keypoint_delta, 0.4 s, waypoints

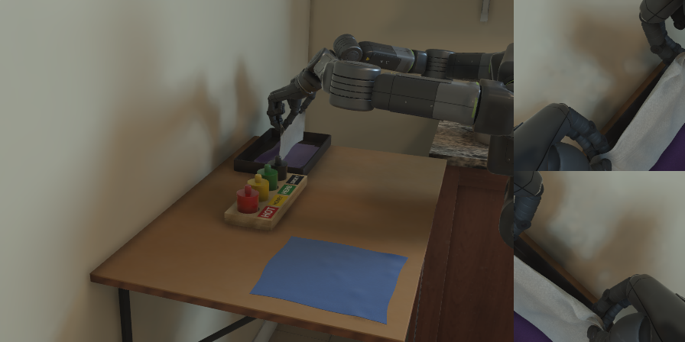R 132 505 1811, -12 99 4, -97 -13 20, 0, tips 18 45 122, 24 58 125, 7 57 125, -10 43 56, -22 42 51. L 74 505 1648, -13 99 4, 81 13 -57, 0, tips 16 -40 123, 23 -54 125, 6 -53 124, -10 -43 56, -22 -41 51. Base. Camera 1531, 0 36 93, 100 -1 0

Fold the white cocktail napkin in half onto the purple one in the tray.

R531471488510499496509501496t500514494i498490496m499491496r500500500l501499500 L531470488510501497510502497t502484493i498509496m500508496r500500500l501500501 B500500500
